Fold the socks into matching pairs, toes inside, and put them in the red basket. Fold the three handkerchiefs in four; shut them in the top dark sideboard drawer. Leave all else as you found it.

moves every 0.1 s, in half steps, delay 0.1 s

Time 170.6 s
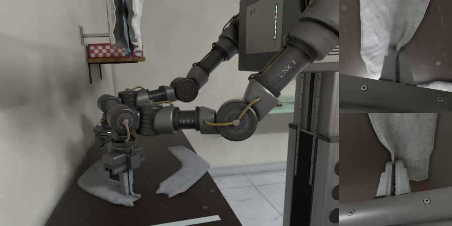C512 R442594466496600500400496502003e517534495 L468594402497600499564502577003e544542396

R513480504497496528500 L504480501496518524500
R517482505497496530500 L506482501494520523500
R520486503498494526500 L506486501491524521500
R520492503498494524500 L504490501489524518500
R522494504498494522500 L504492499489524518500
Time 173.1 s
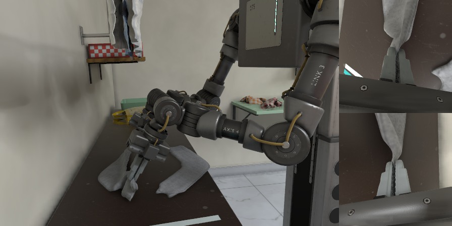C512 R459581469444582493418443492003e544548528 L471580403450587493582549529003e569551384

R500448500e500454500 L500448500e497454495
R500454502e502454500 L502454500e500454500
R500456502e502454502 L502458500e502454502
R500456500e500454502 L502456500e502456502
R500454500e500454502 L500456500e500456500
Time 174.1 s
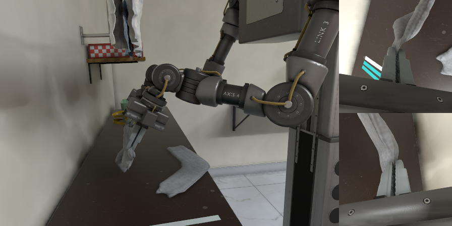C512 R459561470444582493418443493003e544527528 L471561403450587493582549529003e569530384

hold
hold
hold
hold
hold
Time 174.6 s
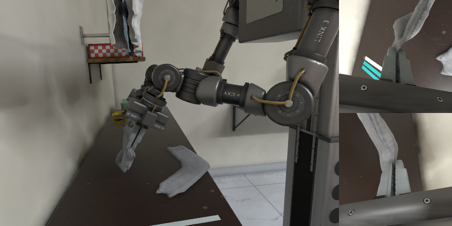C512 R459561469444582493418443492003e544528528 L471561402450587493582549529003e569530384

L500498500
hold
hold
hold
hold
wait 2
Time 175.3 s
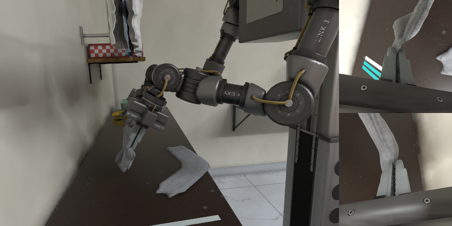C512 R459561469444582493418443492003e544528528 L471560403450587493582549529003e569530384

hold
Re512506490
Re517510483
Re518510479
R508498501 L506498501500502500500
R519496505500502500500 L516496503498504498500
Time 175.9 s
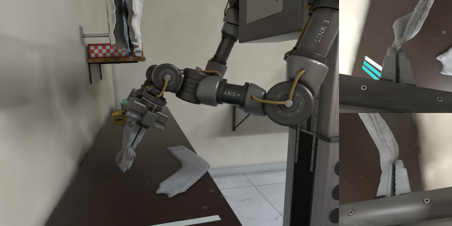C512 R459561469444582493418443493003e547529525 L471560403450587494582549529003e569530384

R537494508498502498500 L528494505496506497500
R553492513499502494500 L539492508495508495500
R565492513499502494500 L547492508495510495500
R569490513499504494500 L551492508495512495500
R569494513499504492500 L551494508497512495500
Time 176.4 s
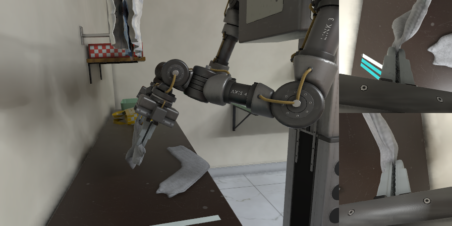C512 R470559472446584493416446494003e550530530 L480559404452588493585548522003e571530378

R569494513499504492500 L553494511497512493500
R569494511499502492500 L553494509495512493500
R569496511499502494500e507490544 L553494509495512495500
R567496511499502494500e503490541 L551496508495510495500
R567498511499504492500e499488540 L553498509495510495500
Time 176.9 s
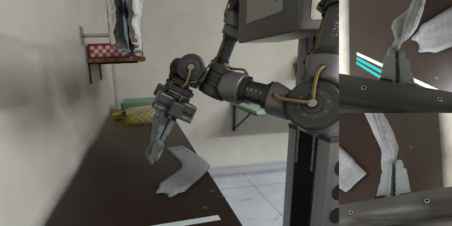C512 R488558475451587494413451497003e554529541 L493557406455589495589545511003e576530368

R567498509499504492500 L551498508495510495500
R567500509499504494500 L553498509497510493500
R567500509499502494500 L555500509497508493500
R569502509499502494500 L557500509497508495500e508490465
R569502509499504494500 L556500507498506498500e504486462
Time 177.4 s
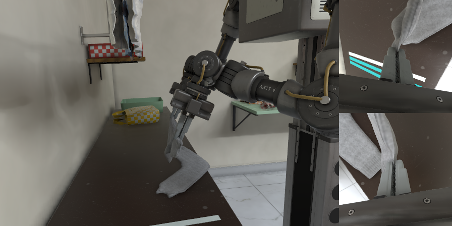C512 R506557478456590494410456500003e553524553 L508557409459591494591541502003e578527357

R569502509499504494500 L556502507499506496500
R570500507499504494500 L555502509499506496500
R570502507499504494500 L557502509497508495500
R567502509499504494500 L557502509
R569504509499504494500 L559504510499506496500
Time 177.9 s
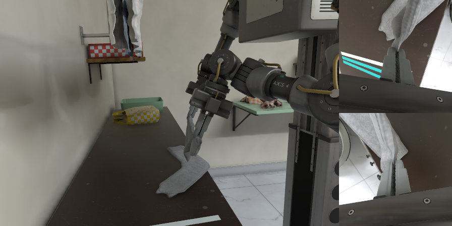C512 R523558480460591495408460504003e553522559 L521558411461592495592539496003e579524349

R563504508499502496500e498492514 L554504507499506496500
R550504504499502496500e484490510 L543504507498506498500
R530504503e483490505 L526502504
R514502502e492496501 L512502502500502498500
Re498498502
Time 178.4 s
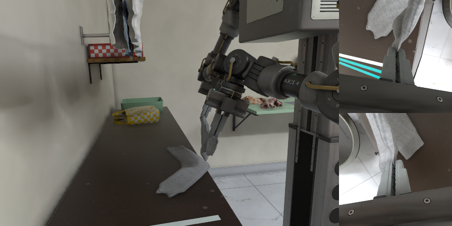C512 R534558481462592495408462506003e551520561 L530558412463593495593537493003e581523345

hold
hold
hold
hold
hold
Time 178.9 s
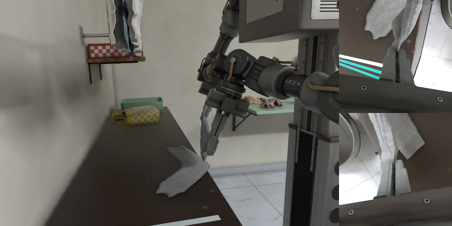C512 R534558481462592495407462506003e551520561 L531558412463593496593537493003e581523345

hold
hold
hold
hold
hold
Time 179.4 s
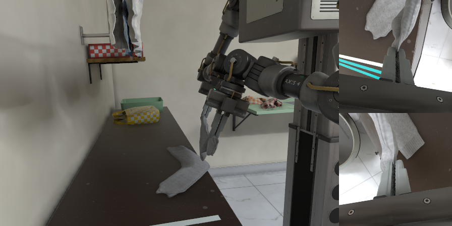C512 R534558481462592495407462506003e551520561 L531558412463593496593537493003e581523345

hold
hold
B497500500
B486500500
B474500500
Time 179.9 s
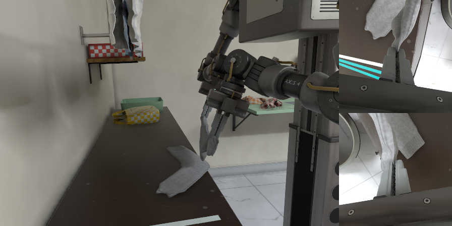C512 R535559481463593495407463506003e553520561 L532559412463593496593536493003e583523346

B470500500
B478500500
hold
hold
hold
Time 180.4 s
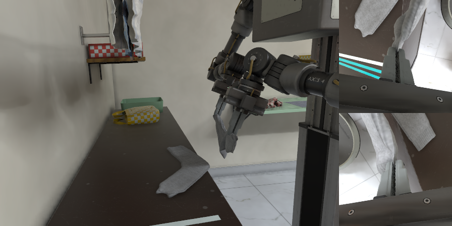C512 R547558483461592495408462506003e562520563 L543558414462592495592538493003e592523347

hold
hold
hold
hold
hold
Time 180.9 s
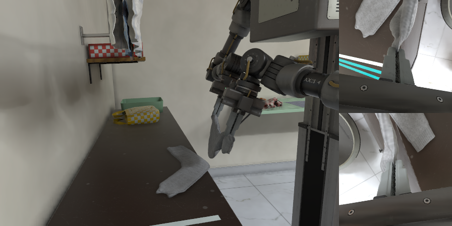C512 R545558483462592495408462506003e562520563 L542558414463593495593537493003e592523347

hold
hold
hold
hold
hold
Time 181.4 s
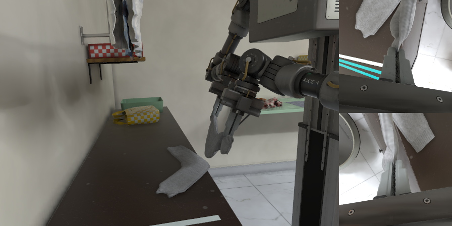C512 R545558483462592495408462506003e562520563 L542558414463593496593537493003e592523347

hold
hold
hold
hold
hold
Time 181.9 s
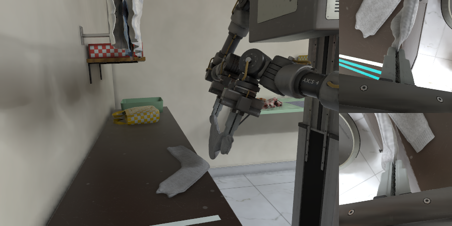C512 R544558483462592495407462506003e562520563 L541558414463593496593537493003e592523347

hold
hold
hold
hold
hold
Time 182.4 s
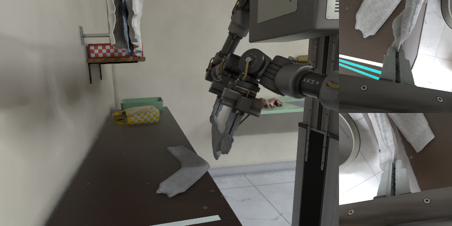C512 R545558483462592495407462506003e562520563 L541558414463593496593537493003e592523347

hold
hold
hold
hold
hold
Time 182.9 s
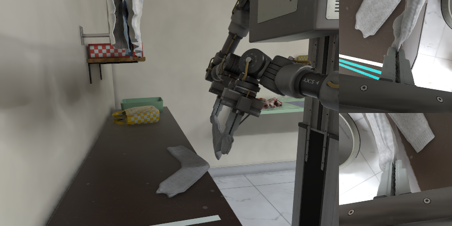C512 R545558483462592495407462506003e562520563 L541558414463593496593537493003e592523347

hold
hold
hold
hold
hold
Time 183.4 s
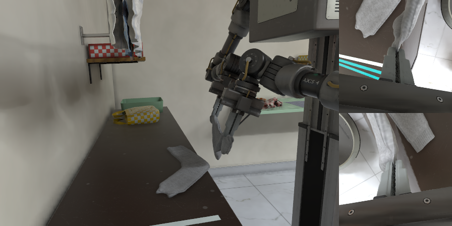C512 R545558483462592495407462506003e562520563 L541558414463593496593537493003e592523347

R497510495501500496500 L497510495501500496500
R493520491501500492500 L493520491501500494500
R488528488502500488500 L487528490500500490500
R482530487502500486500 L482530487500500488500
R473522494502500488500 L473524492500500488500
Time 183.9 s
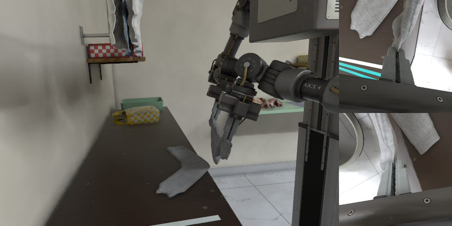C512 R543562481468595496405468505003e565522561 L540562412468595496595532493003e596525350

R464512498 L464514496501500492500
R455506503501500496500 L455506503501500496500
R451504504501500496500 L451504504501500496500
R451506504501498496500 L451506504499502496500
R455510503502496498500 L455510503499504496500
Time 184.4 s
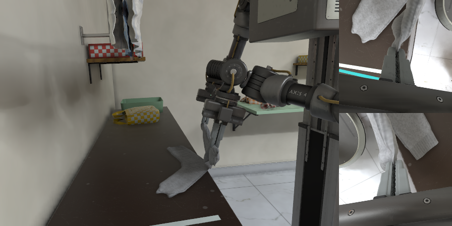C512 R532565481475597496403475505003e574528552 L529566412475597497597525493003e597531365

R459518501503494496500 L459518503498506498500
R461526504503492496500 L461524502498508498500
R463530504503490496500 L463528502499508496500
R463530502505490497500 L465530502497510495500
R465530502505488497500 L465530502497512495500
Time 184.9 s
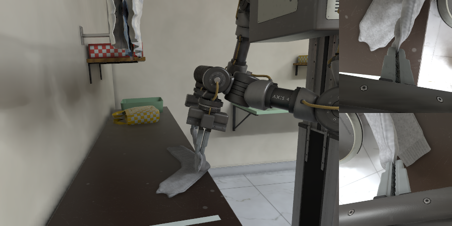C512 R522572482478598497402478497003e579533542 L519572413478598497597521486003e595533377

R463532502505488497500 L465532502497514495500
R465532502503486496500 L465532502499514496500
R469530503503486496500 L469530503499512496500
R475526502503488496500 L473524502499510496500
R480520501502492498500 L482518501499508496500
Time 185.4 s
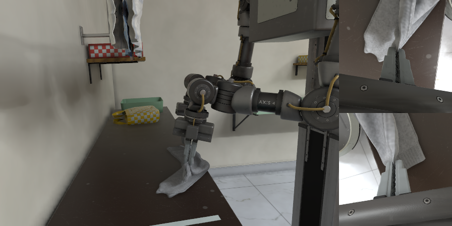C512 R515579482482598497403482487003e583535531 L511579413482598498596517476003e592534387

L490510500
L496504499500502500500
R500500500502500500500
hold
hold
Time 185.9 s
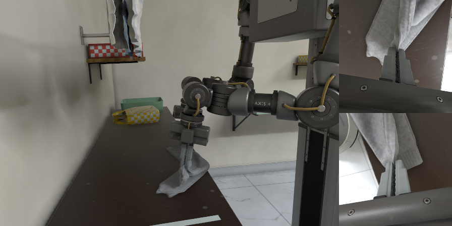C512 R513581482482598498403482484003e583535528 L510581413483598498595516473003e591534390

hold
hold
R498504502500498498500 L498504502498504500500
R494508501500496498500 L492510501498506498500
R486516502500494498500 L486516502499508496500
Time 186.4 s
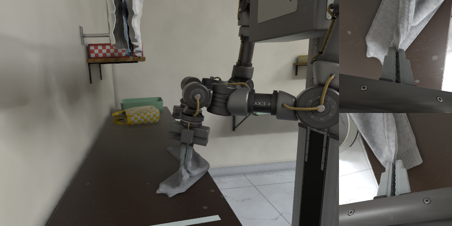C512 R512581483484599498403483483003e583536526 L509581413483599498595515471003e590533390

R480520501503490496500 L480520501499510496500
R477520502503490496500 L477520502499514496500
R475518502503490496500 L478518500499514496500
R475516502503490496500 L475516502499514496500
R475516502503490496500 L475516502499512496500
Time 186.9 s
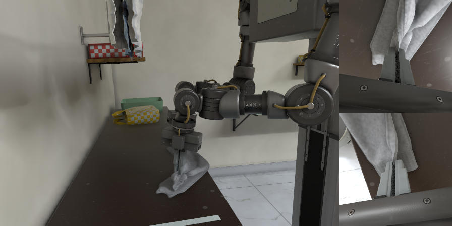C512 R507586483487599499404487475003e581536519 L503586414487599498592511461003e585532395

R475514502501490496500 L475514502499512496500
R473514502501490496500 L474512500499514496500
R473510502503490496500 L473510502499514496500
R473508502502490498500 L473510502500514498500
R477506502500492498500 L477508502500512498500
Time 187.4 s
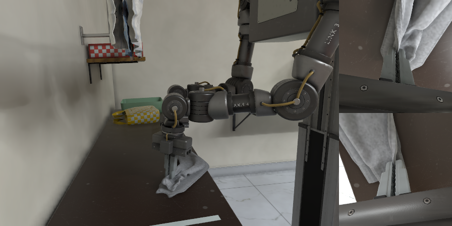C512 R500589484490600499406490466003e576535514 L497589414491600499587508451003e577529399

R484506499500494498500 L484504501500508498500
R490502498
L498500500
hold
L500500500
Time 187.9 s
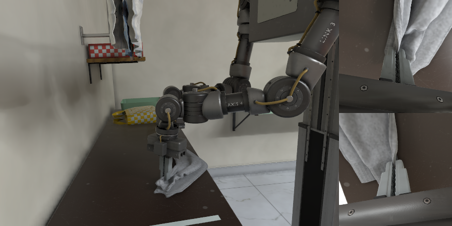C512 R498590483491600499407491464003e574534512 L495590414491600499585507448003e575527400

hold
hold
R504498501 L504498499
R510496500500500498500 L509496497
R514496500 L515496496500502498500
R516496499501500496500 L517498495501502496500
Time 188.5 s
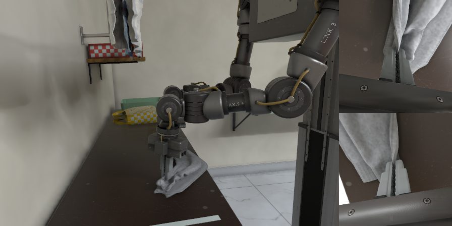C512 R499590484492600499407492464003e575534513 L496589414492600499585507448003e576528399

R516502499 L515502494501500496500
R512506498501500496500 L513506494501500496500
R510510500 L509508495
R506510499 L507510497498500498500
R504506499500500498500
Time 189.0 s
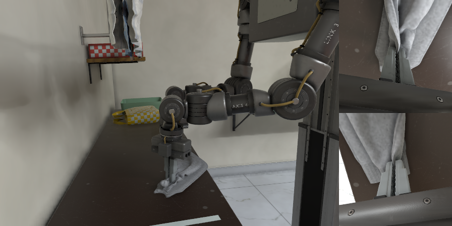C512 R502591483494600499407494464003e576535513 L499591413494600499585504448003e578529399

L500504500500500498500
R500500500
L500500500
hold
hold
R496500499 L498500502
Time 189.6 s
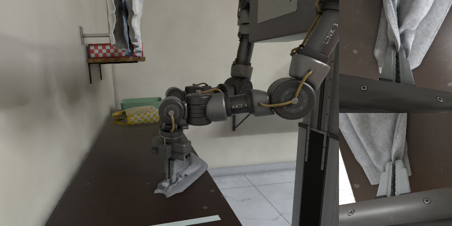C512 R502591483495600500407495464003e576535513 L499591413495600499585504448003e577529399

R492500501 L492500501
R486500500 L488500502
R484500501 L483500503
R482500501 L483500503
R483500503 L481498503
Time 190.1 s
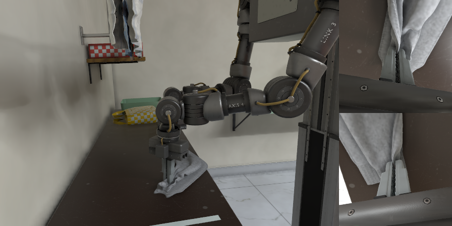C512 R500591483495600500407495464003e574534512 L496591413495600499585504448003e575528399

R486500502 L486500502
R490498500 L489500502
R494498499
L498498500
hold
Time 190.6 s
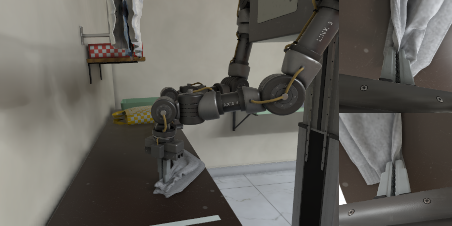C512 R497591484495600500407495464003e572534511 L494591414495600499585504448003e572526400

hold
hold
R500500500500500500523 L500500500500500500523
hold
hold
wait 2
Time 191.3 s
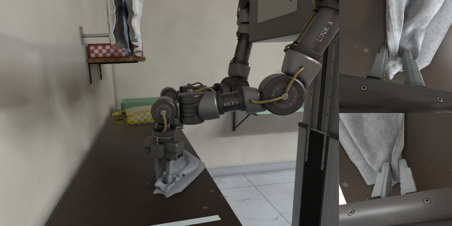C512 R497591484495600500407495464021e572534511 L494591414495600499585504448026e572526400

hold
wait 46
R488492498499502504518 L489492502499496504524
R478482496497506506500 L481480505499492506500
R478470498497516508500 L481470503500484510500
R488466502496524510500 L488466498502476511500
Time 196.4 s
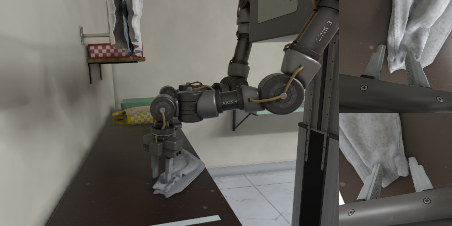C512 R494588483492600498405492468044e570533511 L491588414491600499588507452049e571526400

R494464509494528511500 L498466489502472511500e515508496
R498466514494530509500 L501466482502470511500
R497470518494532509500 L504472478502470511500
R495474519494532509500 L502476474504468511500
R495480519493532507500 L500480474505468509500
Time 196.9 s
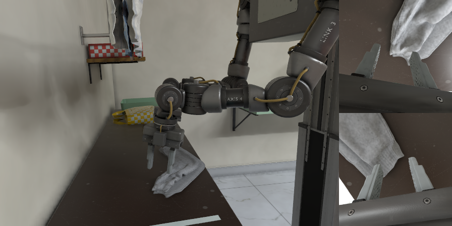C512 R493580487482598497402482495044e572534516 L491580410482598498596517477050e576528398

R495484519493530507500 L502484474505468507500
R499490520493532505500 L504488476505468505500
R498492522493532503500 L506490479505470505500
R500492522494532501500e494498509 L506492479506468503500
R500492522492532501500e494498509 L506492477506468503500
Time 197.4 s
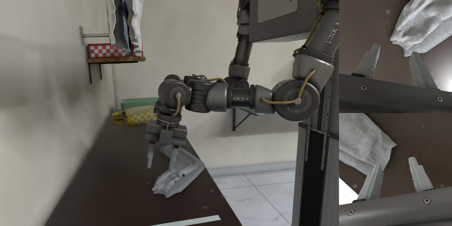C512 R492577491478598497404479520044e574535518 L492577405478598498598522502050e578529395

R502492523492530501500e498500510 L506494477508468503500
R504494525492532501500e504502511 L508494475508468503500
R504494525494532501500e506500513 L508494477508468503500
R504494527492532501500e506500513 L510494475508468503500
R503494529492532501500e506502511 L510496475508468503500
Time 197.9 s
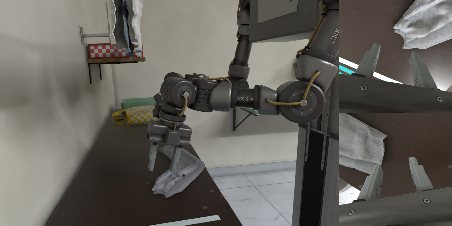C512 R493576498476597496415481549044e574535521 L494576398476597498592523533050e580530393

R505496529492532501500e508502511 L510496473508468501500
R505498529494532501500e509500510 L510496473506468501500
R505498529494530501500 L512498474506470503500
R506498525494526501500 L512500478506474503500
R505500519496520499500 L509500483504480503500
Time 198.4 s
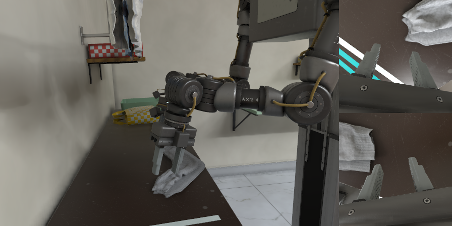C512 R494575505474597497431484571044e577535523 L496575392475597497579523557050e583531391

R502500511498510500500 L504498490502490500500
hold
hold
R500500500500500500500 L500500502500500500500
hold
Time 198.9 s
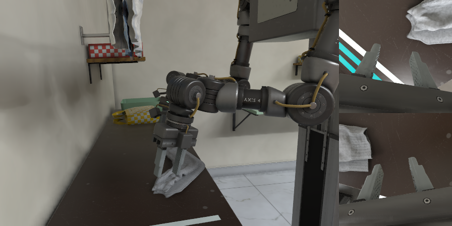C512 R494575506474597497434485574044e577535523 L497575391475597497577522560050e583531391

L500500500
Le509504493
hold
Le518506489
hold
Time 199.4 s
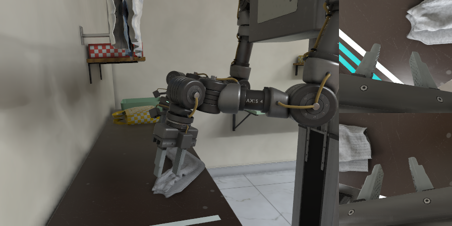C512 R494575506474597497434485574044e577535523 L497575391475597497577522560050e584532389

Le518506491
hold
hold
Le509502497
hold
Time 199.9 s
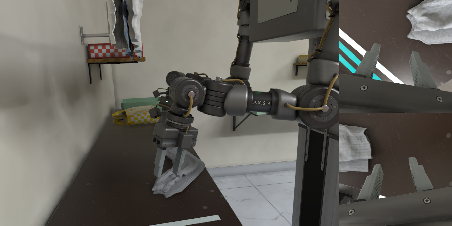C512 R494575506474597497434485574044e577535523 L497575391475597497577522560050e587532388

hold
L499500504504496499500
L498502512509490495500
L495506519513484492500
L494510525516480488500
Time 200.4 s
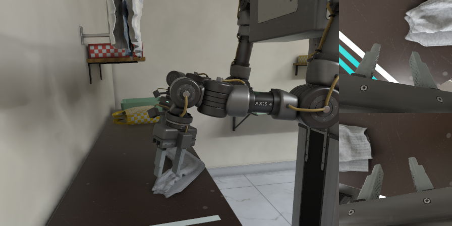C512 R494575506474597497434485574044e577535523 L496575392477597500573517566050e586532391

L493514529516478486500
L495518532518478487500
L495520532518478487500
L494524536518478487500e475488528
L494528536512476488500
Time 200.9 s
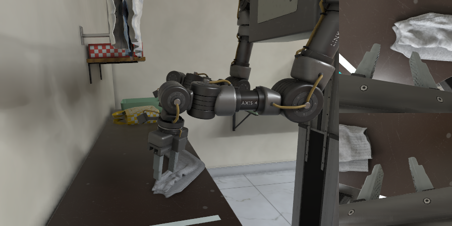C512 R494575506474597497434485574044e577535523 L495580400488599512560498580050e579529399

L495532532508474491500
L496532528503478492500
L496526522503482494500
L498514512
hold
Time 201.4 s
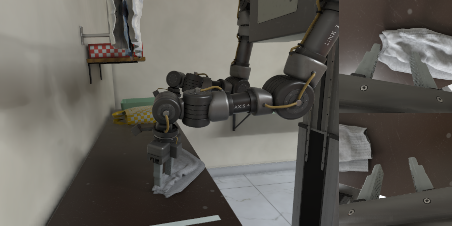C512 R494575506474597497434485574044e577535523 L494587407492599514546491588050e576528401

hold
L500500500500500500500
hold
L500502500
L502504498
L504510499
L505516497
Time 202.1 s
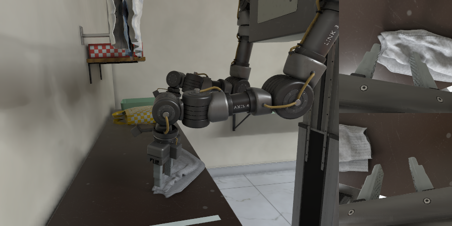C512 R494575506474597497434485574044e577535523 L494587407491599514546491588050e576528401

L504518499
L502518498
L502520500
L500520498
L500516500
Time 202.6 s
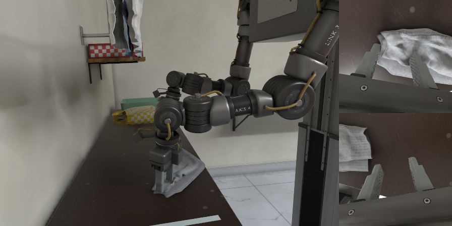C512 R494575506474597497434485574044e577535523 L495592406492599514546491588050e576528400

L500512500
L500508500
hold
hold
hold
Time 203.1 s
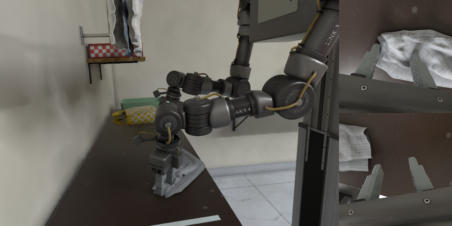C512 R494575507474597497434485574044e577535523 L494594406491599514546492589050e576528400

L500506500500500498497
hold
hold
L502506500502500500497
hold
L502506502500500500497
